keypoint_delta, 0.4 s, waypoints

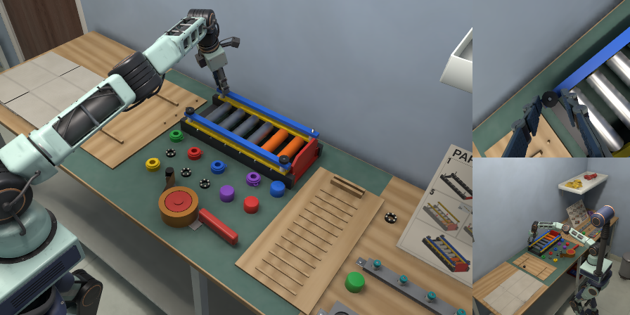R -32 808 1176, 20 94 26, 47 14 -87, 40. Base. Camera 924, 2 70 71, 100 -2 0

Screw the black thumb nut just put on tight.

R500502501501504482499494517 B500500500
